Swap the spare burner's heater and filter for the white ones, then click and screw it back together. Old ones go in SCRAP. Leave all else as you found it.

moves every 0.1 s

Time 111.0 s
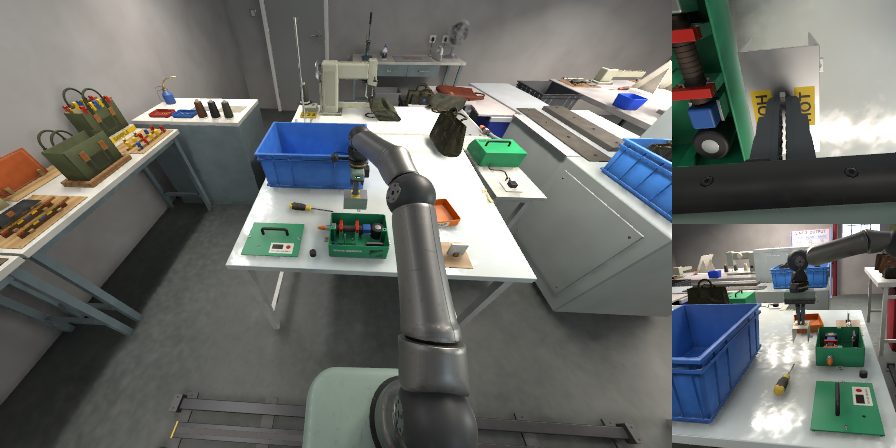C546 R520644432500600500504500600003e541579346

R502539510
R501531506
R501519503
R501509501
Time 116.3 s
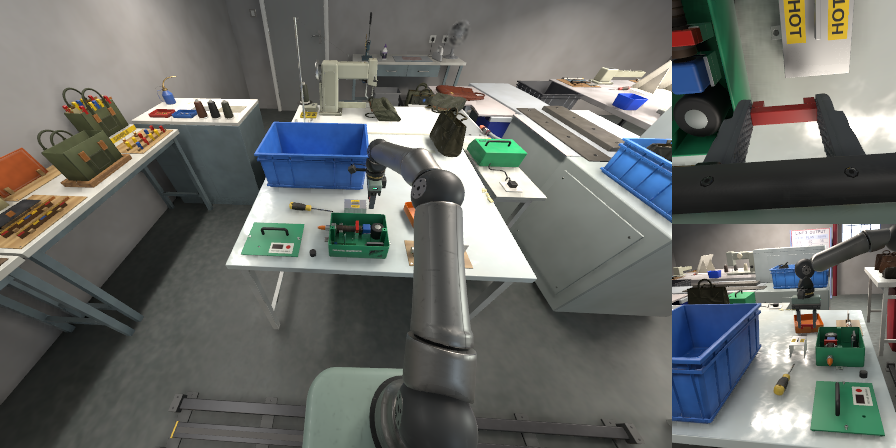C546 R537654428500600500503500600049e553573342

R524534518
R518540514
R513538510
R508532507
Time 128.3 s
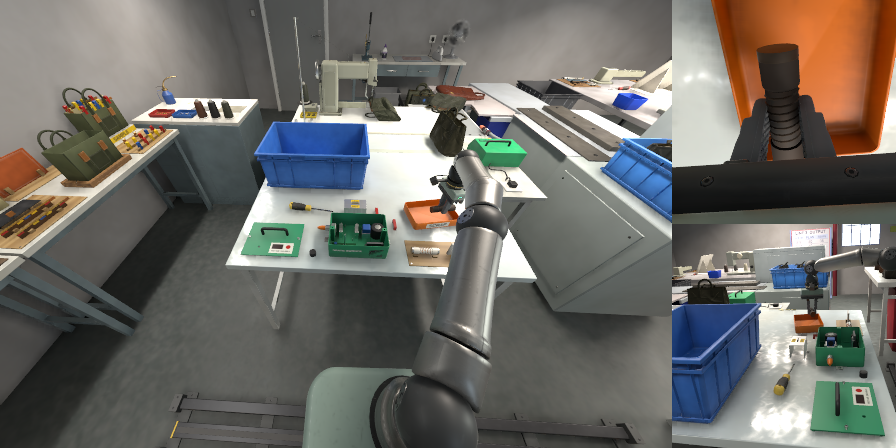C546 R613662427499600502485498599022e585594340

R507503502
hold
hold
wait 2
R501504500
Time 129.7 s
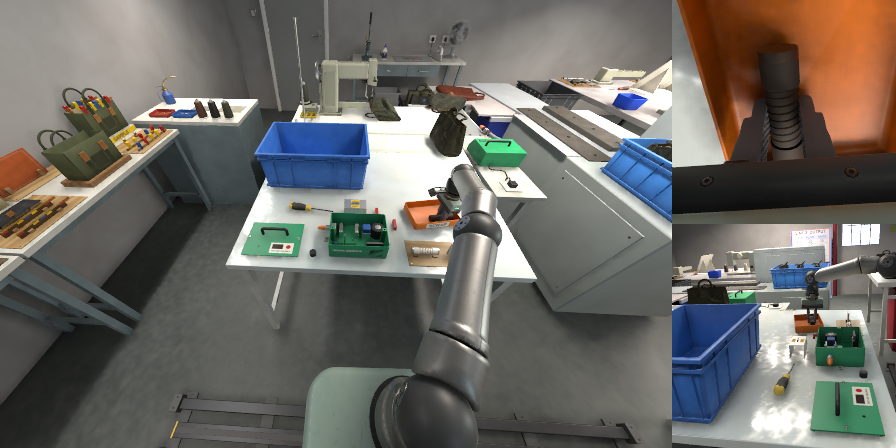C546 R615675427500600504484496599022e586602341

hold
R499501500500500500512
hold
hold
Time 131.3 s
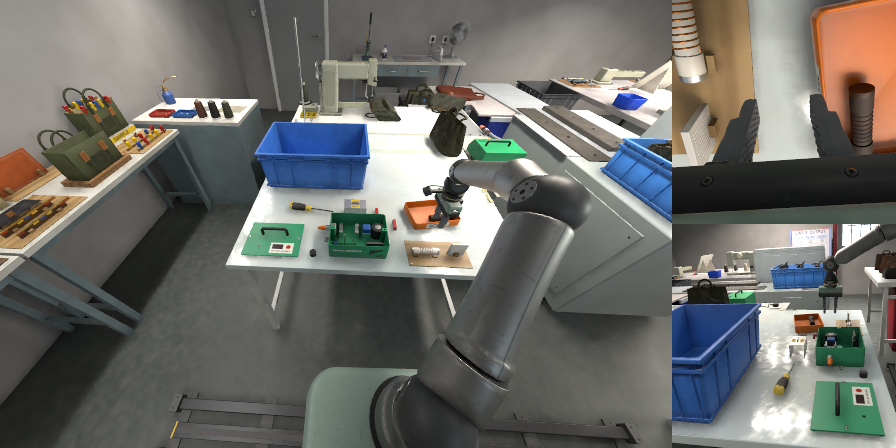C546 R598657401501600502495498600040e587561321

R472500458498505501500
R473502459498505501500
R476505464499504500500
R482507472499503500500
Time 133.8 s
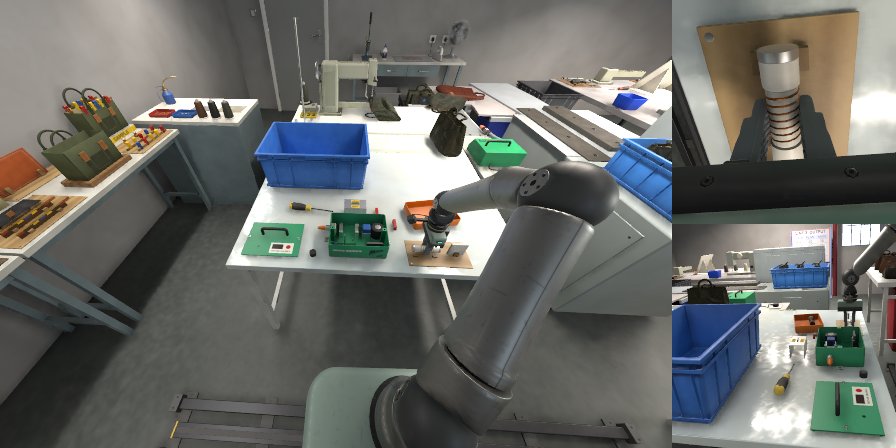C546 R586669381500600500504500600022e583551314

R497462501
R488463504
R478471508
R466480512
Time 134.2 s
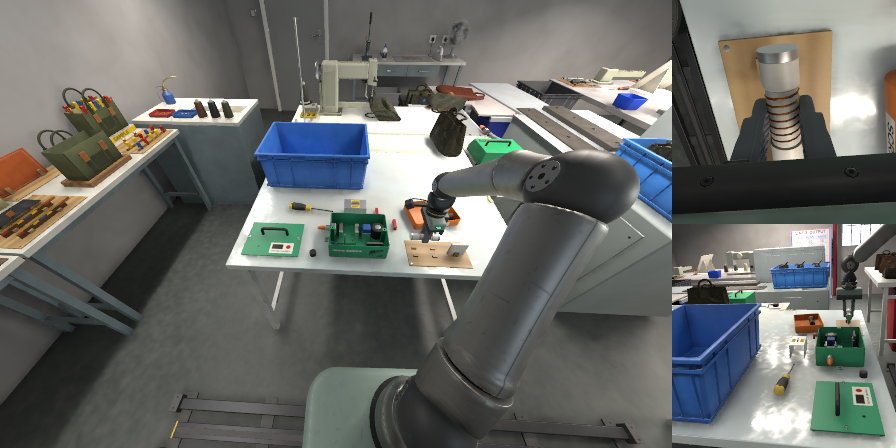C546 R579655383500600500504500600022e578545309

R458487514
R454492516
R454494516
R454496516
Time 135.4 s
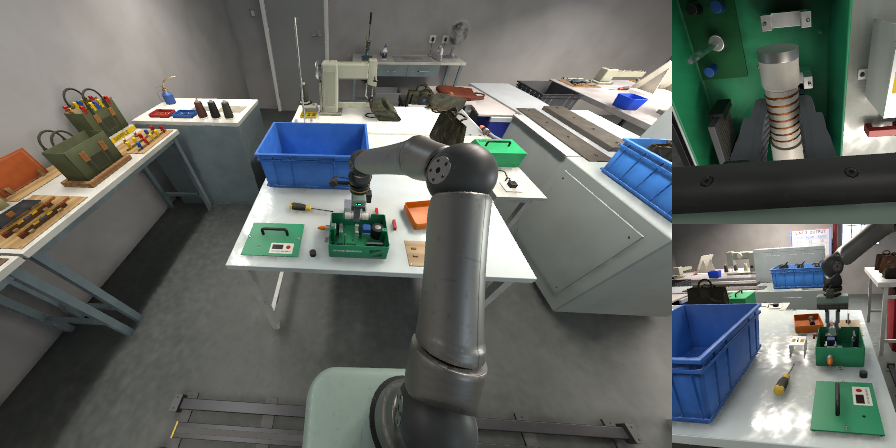C546 R518651403500600500504500600022e551552328

R477516507
R489521504
R497522502
R500517500
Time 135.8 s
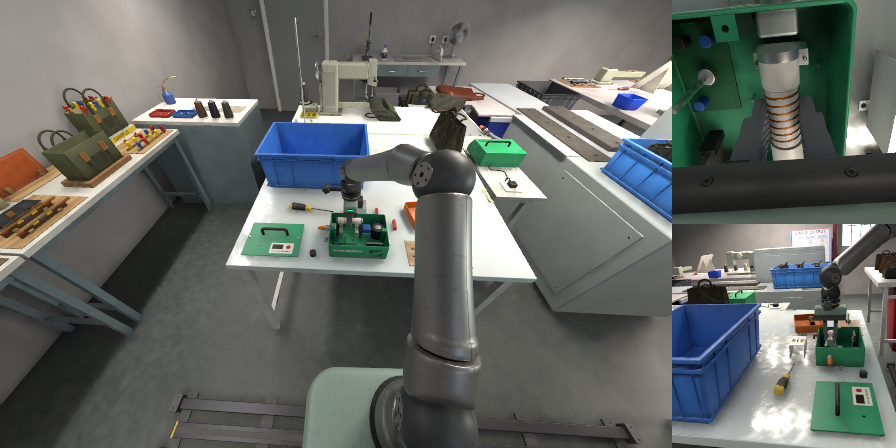C546 R514659405500600500504500600022e548557333

R501509500
hold
R500501500
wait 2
R500500500
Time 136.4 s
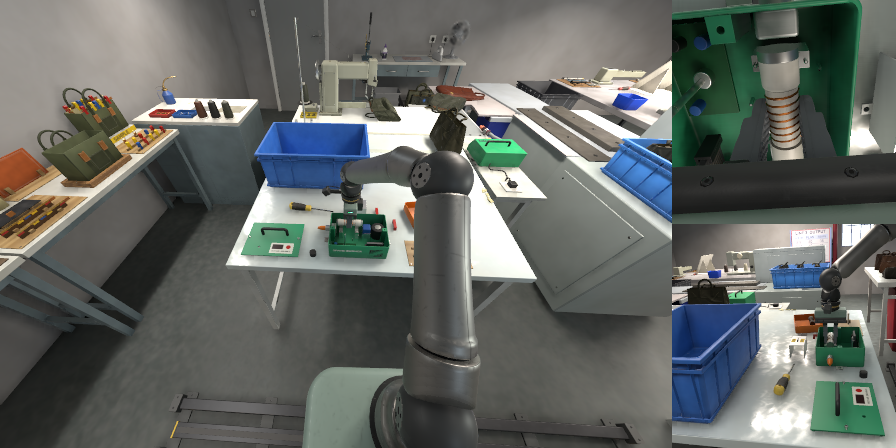C546 R514661405500600500504500600022e548558333

R500502500
R499508500
R499513500
R500516500
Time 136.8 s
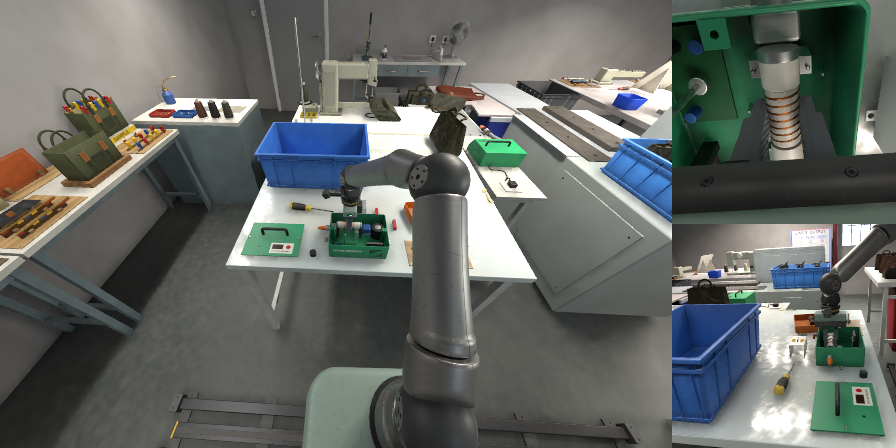C546 R514665405500600500504500600022e547560334

R500517500
R500517500
R500515500
R500514500
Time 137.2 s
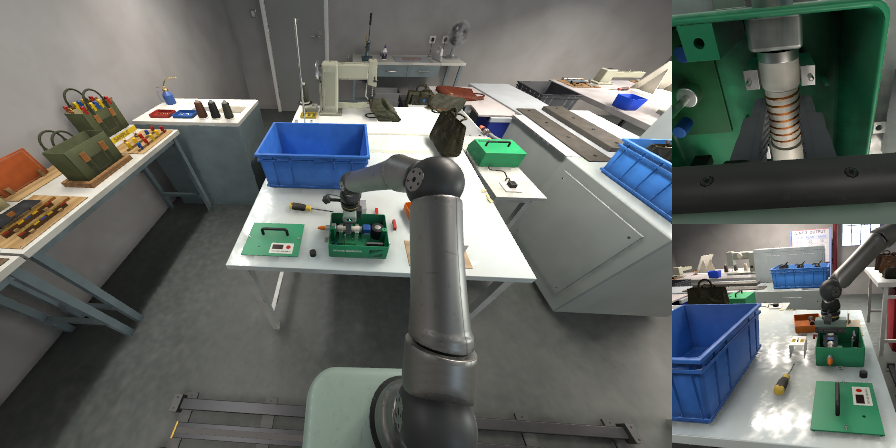C546 R514670405500600500504500600022e547563337

R500514500
R500515500
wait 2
R500509500
R500504500
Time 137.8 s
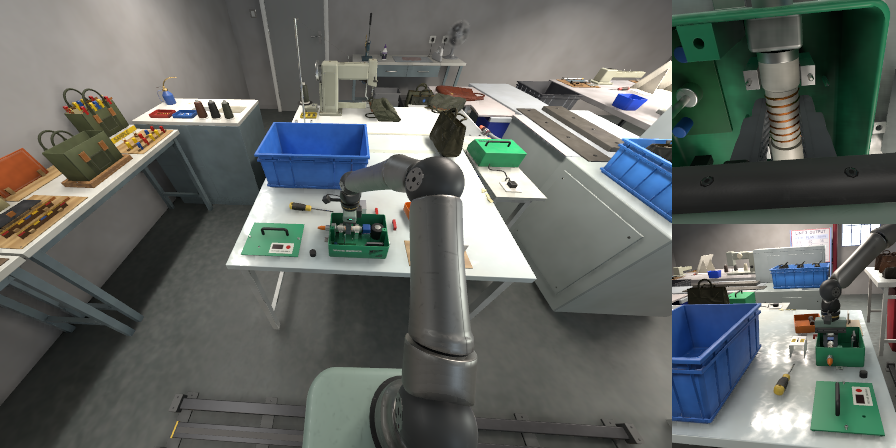C546 R514670405500600500504500600022e547563337

R500501500
R500499500
hold
R500498500
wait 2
R500499500500500500518
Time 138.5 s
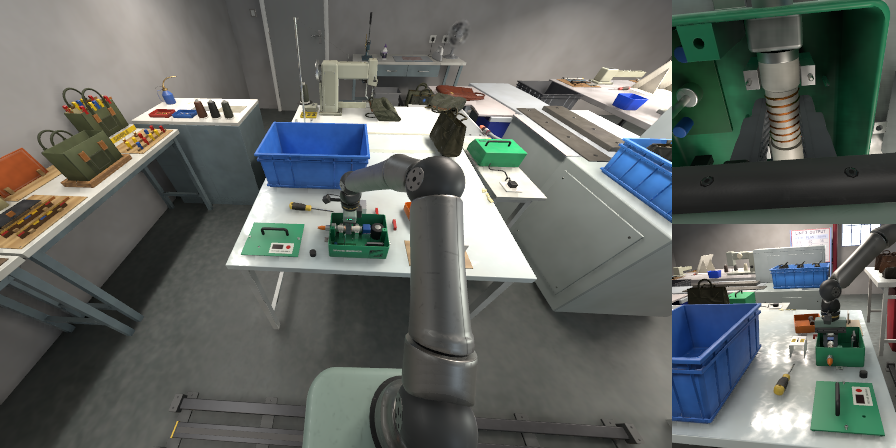C546 R514670405500600500504500600022e547562336

hold
hold
hold
R501496500
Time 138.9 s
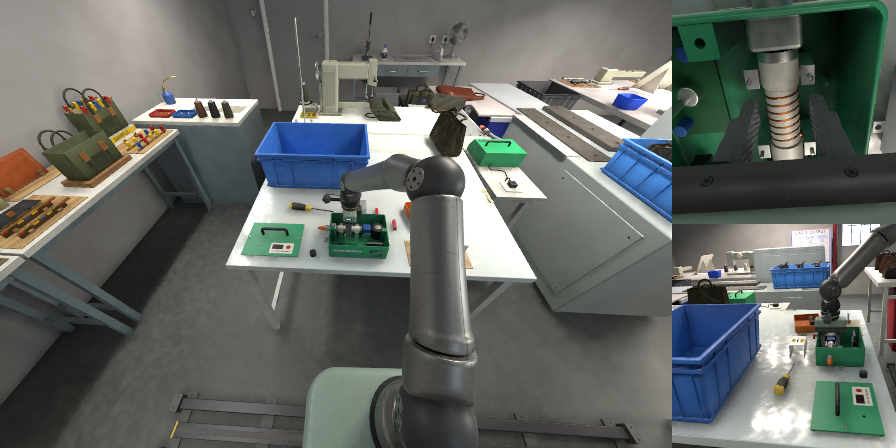C546 R514670405500600500504500600040e547562336

R500489500
R501478499
R502466498
R507464492
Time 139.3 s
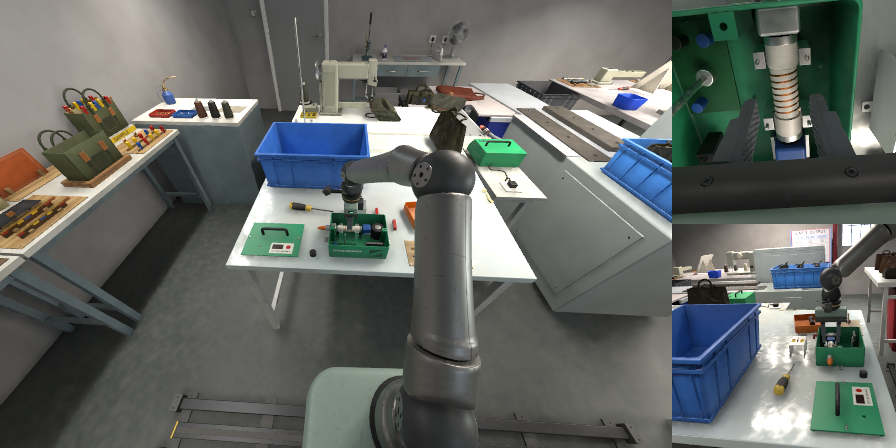C546 R514658404500600500504500600040e548558333

R515472483
R525483474500500500495
R531491467
R534497464500500500495
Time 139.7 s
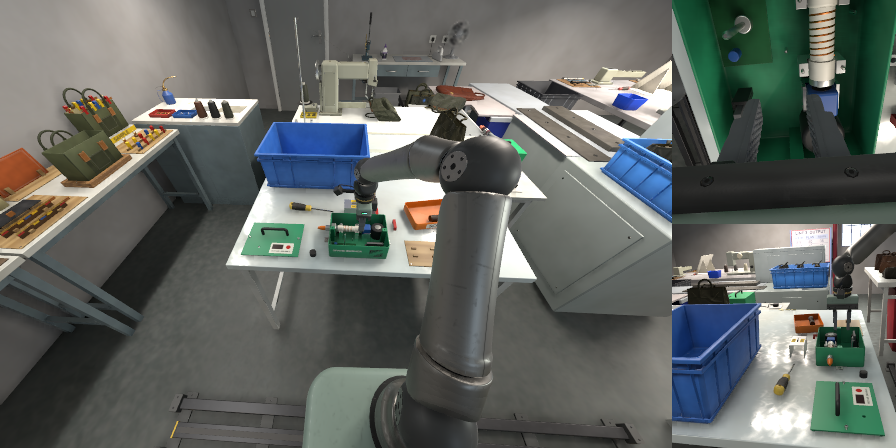C546 R526651392500600501504499600030e553546322

R533500465
R527507471499500500495
R518516481
R509524490499500500495
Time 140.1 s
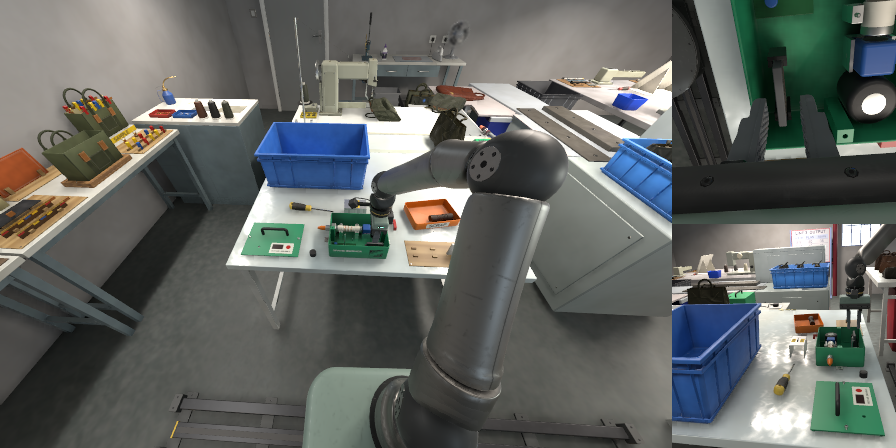C546 R537656381500600500504500600020e559541314

R503526496
R500521500500500500496
R500512501
R500506500500500500495
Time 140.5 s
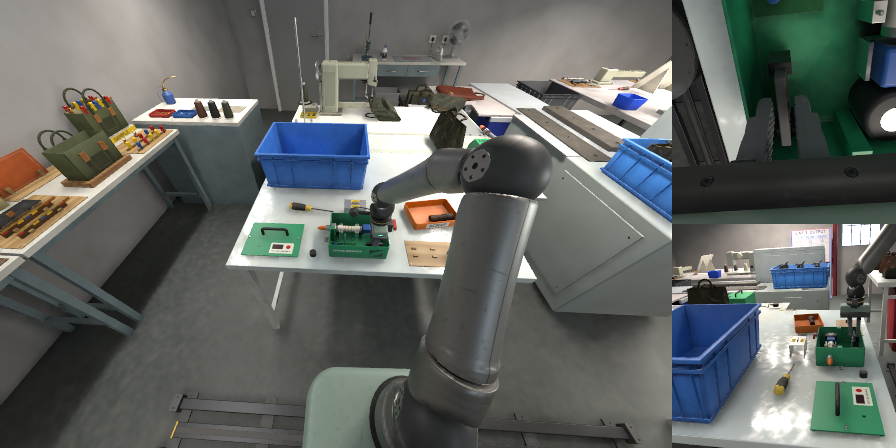C546 R537664381500600500504500600011e559544318

hold
R500500500500500500497
hold
R500499500500500500497
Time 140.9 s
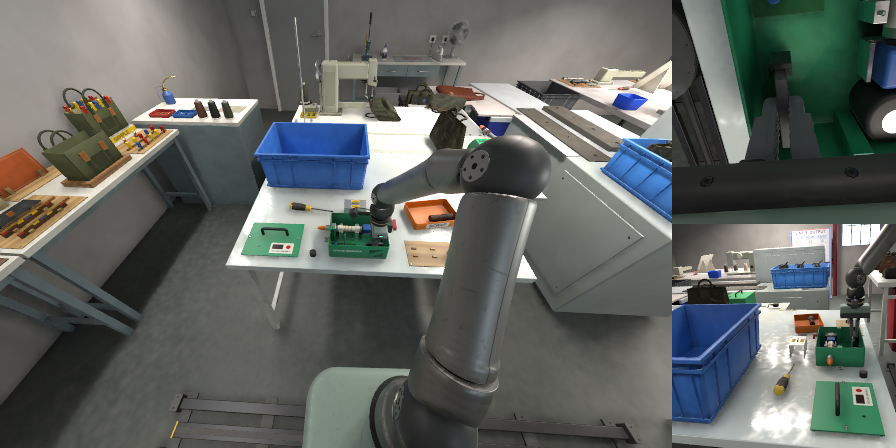C546 R537664381500600500504500600007e559544318

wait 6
R500498500
hold
hold
R500499500
hold
R500496500
R500492500
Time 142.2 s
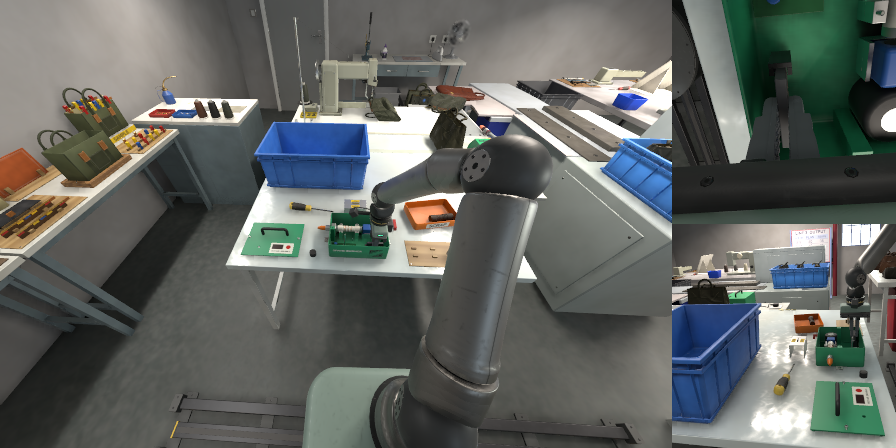C546 R537664381500600500504500600007e559544318

R500483500
R500473500
R500460500
R501451501
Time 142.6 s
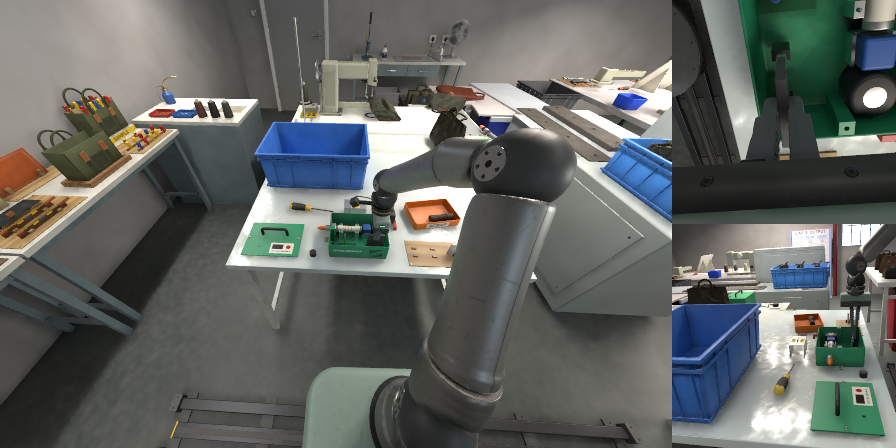C546 R537653381500600500504500600007e559540312

R505454504500499500500
R511468510
R522484521500498500500e512507505
R532497529500497500500
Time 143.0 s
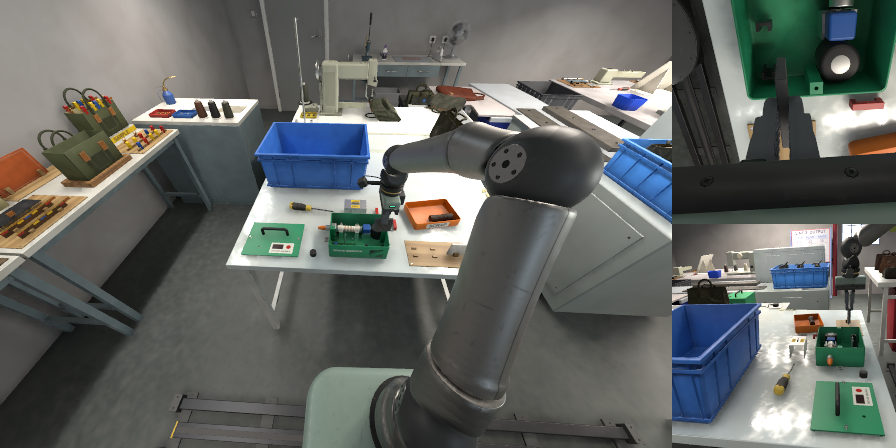C546 R544637388500600500501500600007e560537308

R537506534500496500500
R538508536500496500500
R539510537500496500500
R539511537500496500500
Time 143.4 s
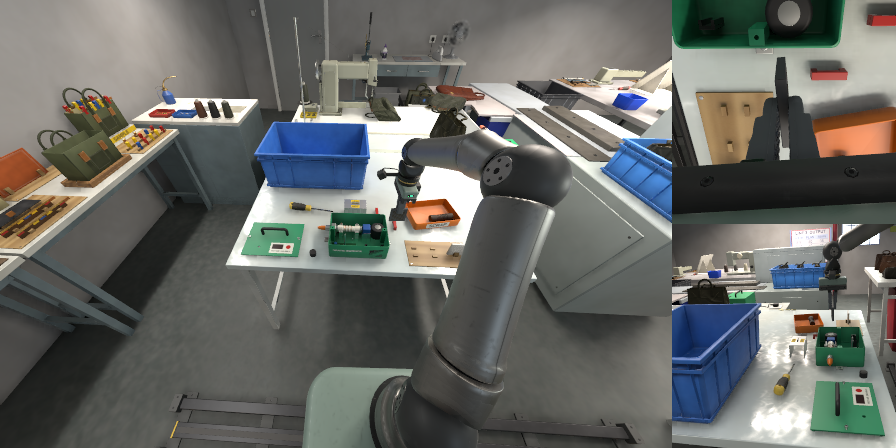C546 R561641404500600500495500600007e569548318

R539511536500496499500
R539511536501496499500
R538511536501496500500
R538512536500497500500
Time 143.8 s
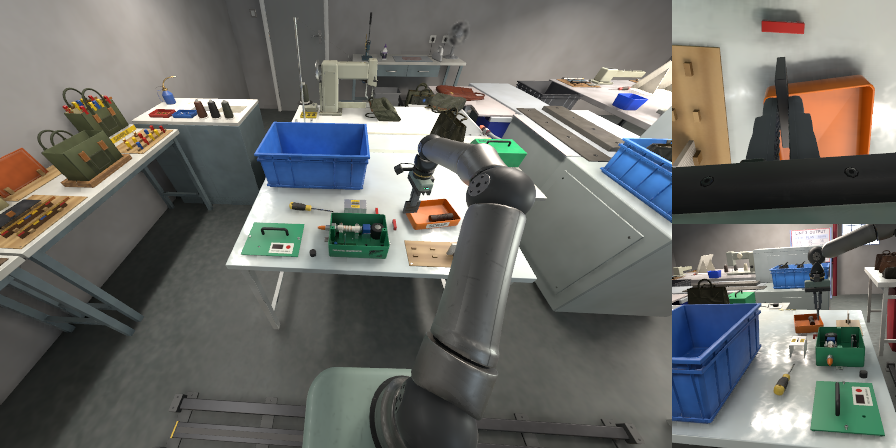C546 R577646420500600499489501599007e574564330

R536513535500497500500
R532512532501497500500
R524509522501497499500
R514507513
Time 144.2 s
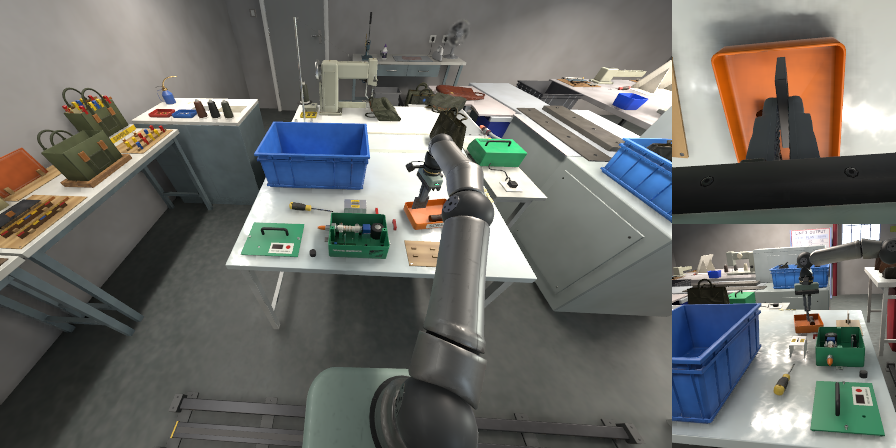C546 R589651431500600499485501599007e574586342

R506503507
hold
hold
hold
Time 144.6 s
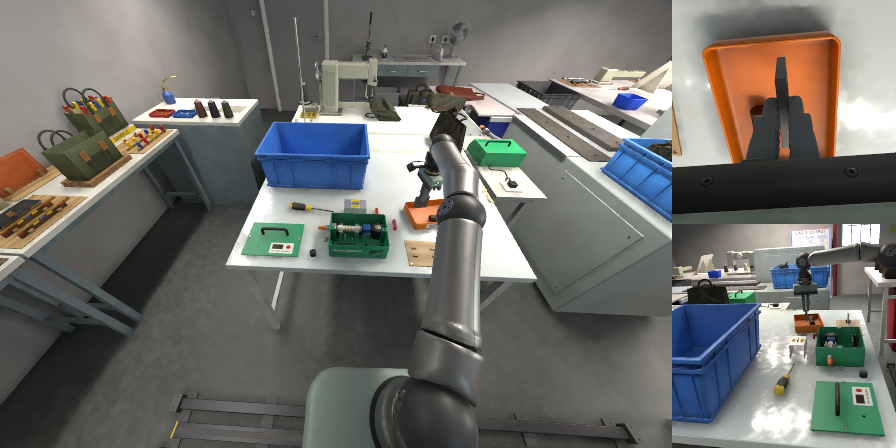C546 R590651432500600500484500599007e573590344

hold
hold
R500505500
R500511500
R500518500
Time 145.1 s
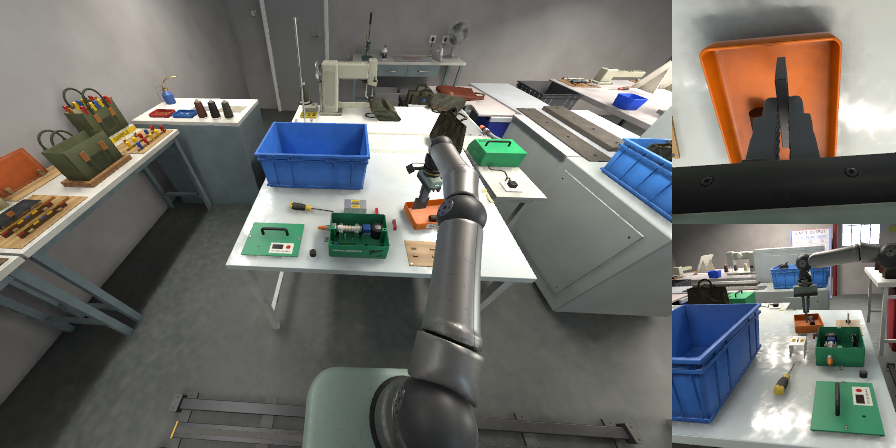C546 R590654432500600500485500599007e573591344

R500523500
R500521500
R500516500
R500510500
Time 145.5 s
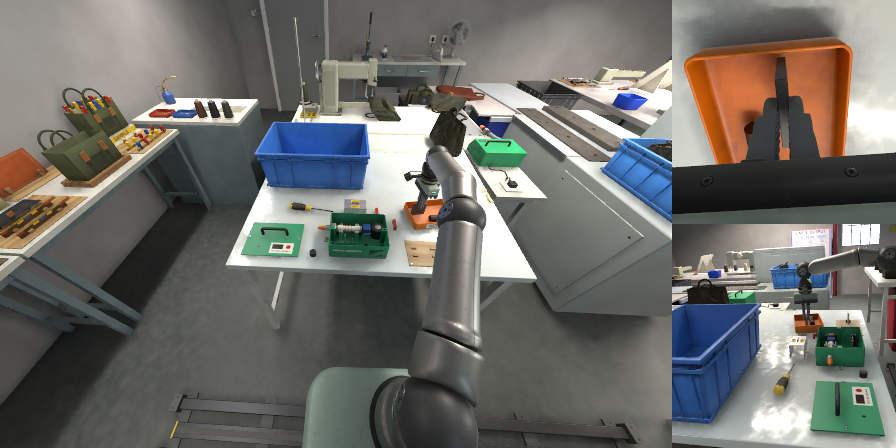C546 R590662432500600500485500599007e574593344

R500506500
hold
R500500500500500500509
hold
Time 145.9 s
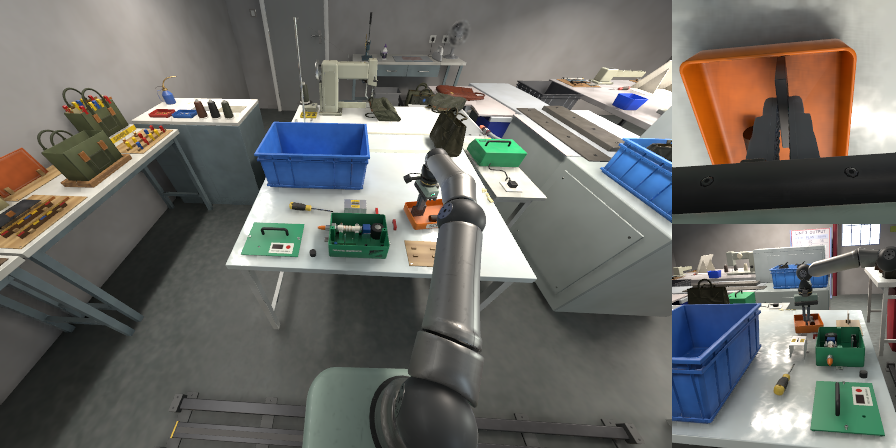C546 R590664432500600500485500599007e574594344

hold
hold
R500500499
R501501494
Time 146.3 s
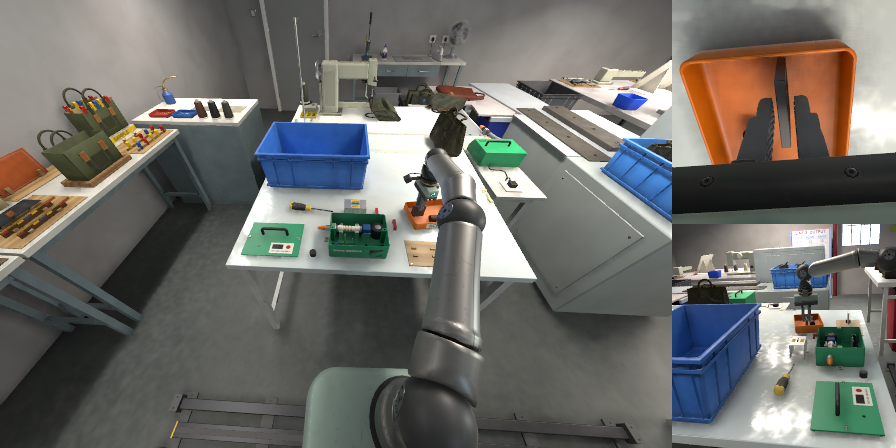C546 R590664432500600500485500599016e575593344

R502502488
R502504487
R502507488500500500514
R501511490
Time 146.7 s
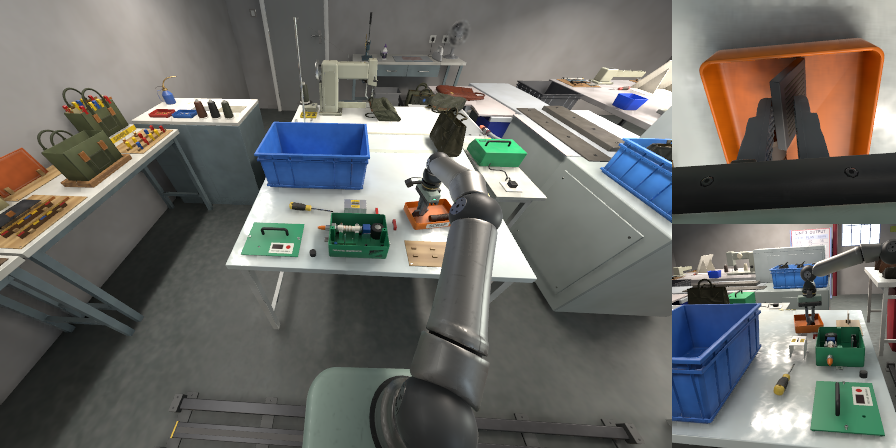C546 R591666427500600500485500599021e578586340

R502513492500500500525
R501509496
R500503498
hold
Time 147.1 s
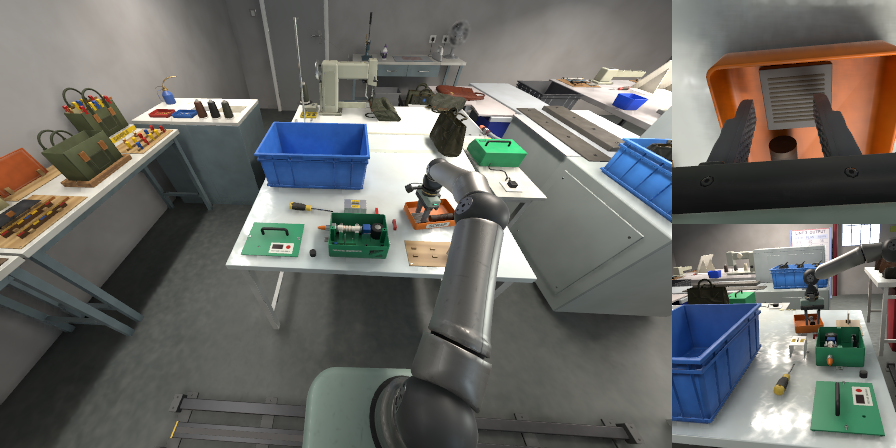C546 R592669425500600500484500599046e580585339

hold
hold
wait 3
R500501501
hold
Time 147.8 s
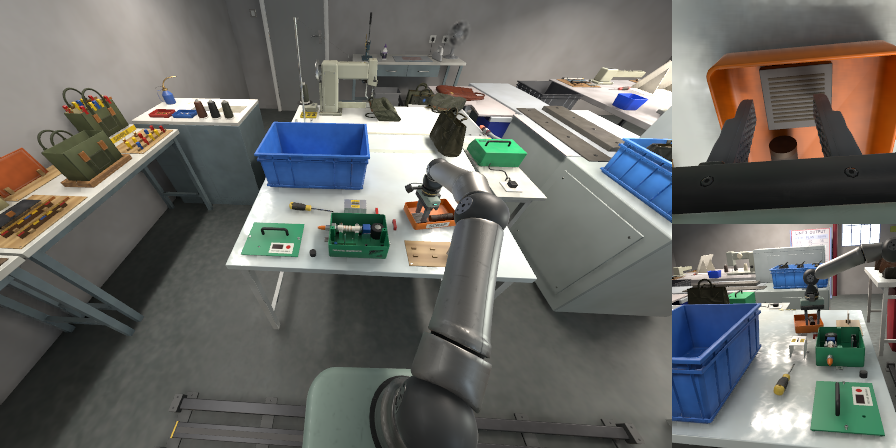C546 R592669425500600500485500599046e580585339

R500500500
hold
R500499500
R500494500
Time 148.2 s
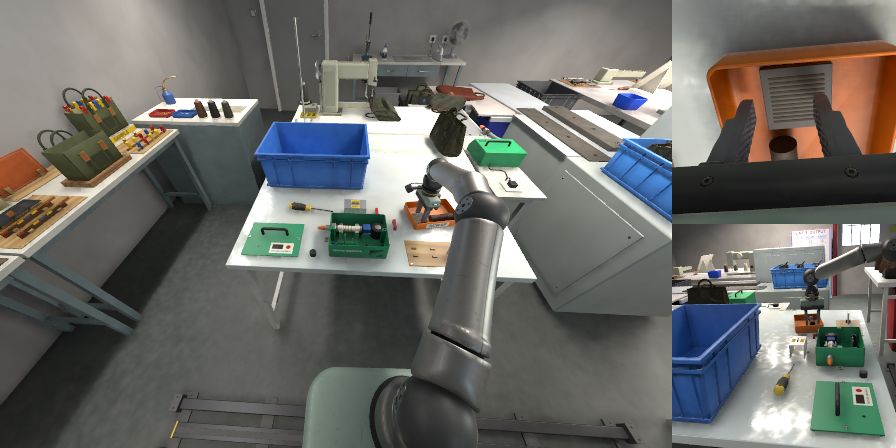C546 R592669425500600500485500599046e580585339

R501487498500500500470
R505480490500501500500
R510477480500503500500
R515480469500504500500e517467474
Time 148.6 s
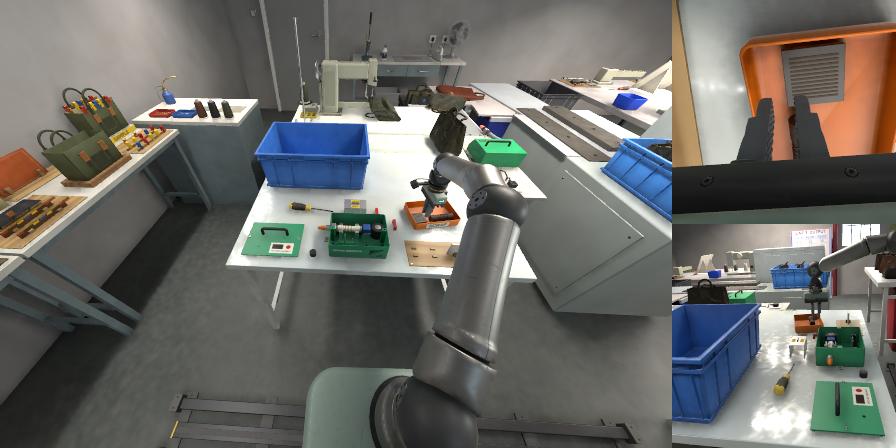C546 R595661419501600500487500599016e582577335

R518487462500504501500e519467469
R521490459500505501500
R521491457500506500500
R521491457500505500500
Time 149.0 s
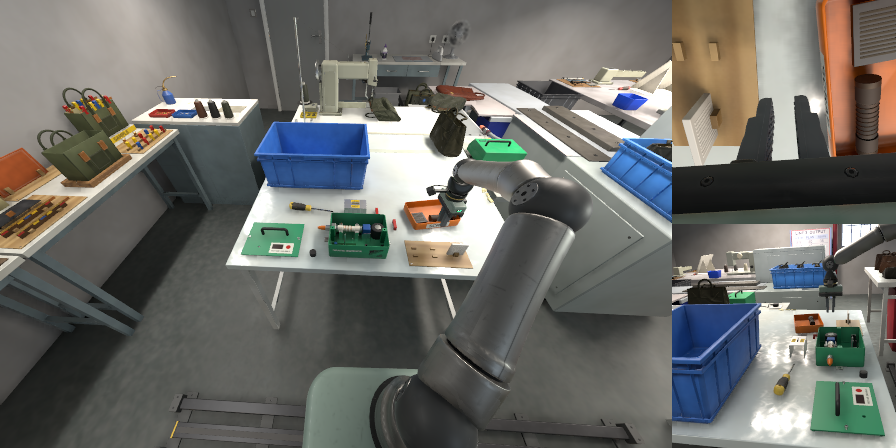C546 R603657403500600500494500600016e589562321

R521492457500505500500
R520492459499505500500
R519493462499505500500
R514495472500504500500
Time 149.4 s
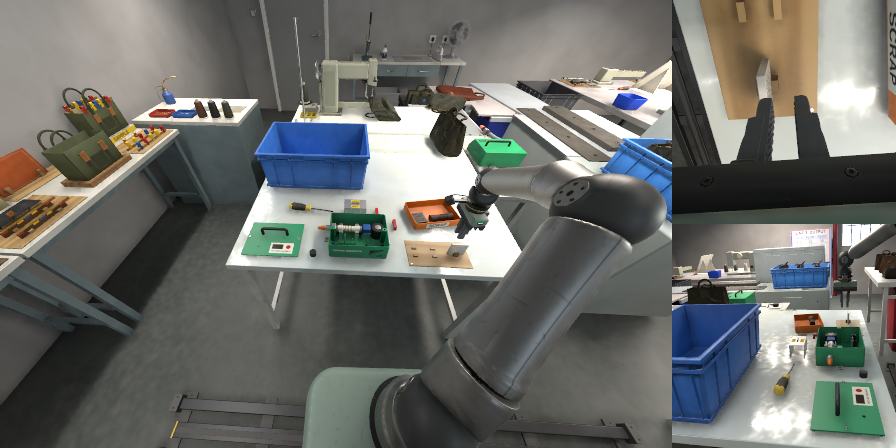C546 R612653385500600500502500600016e591552308

R509497482
R504499492
R502499498
hold
hold
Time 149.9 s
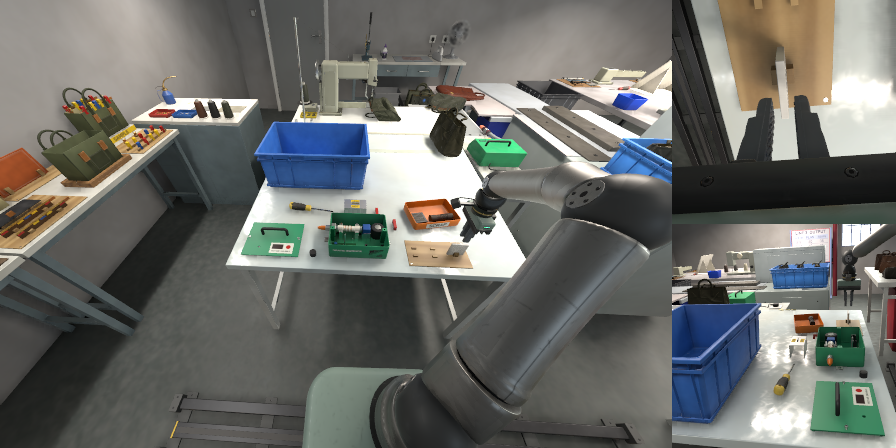C546 R614652380500600500503500600016e592550304

R500507500
R500515499
R500522499
R500525500
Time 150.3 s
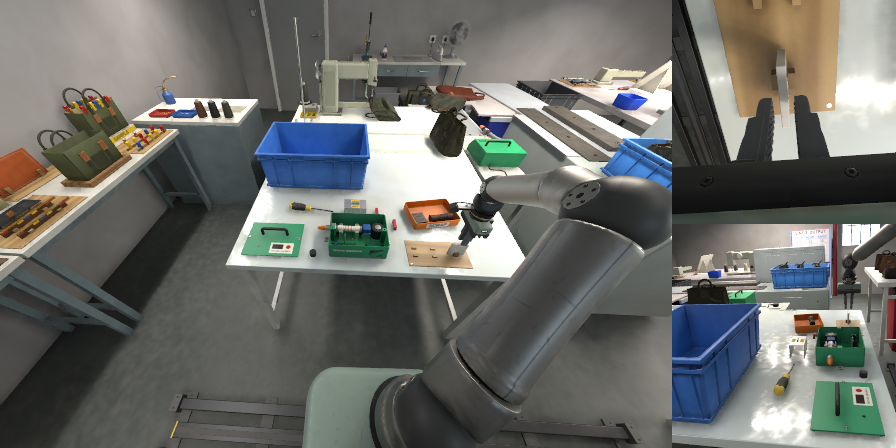C546 R615658380500600500503500600016e593552306

R500519500
R500510500500500500495
hold
R500501500500500500495
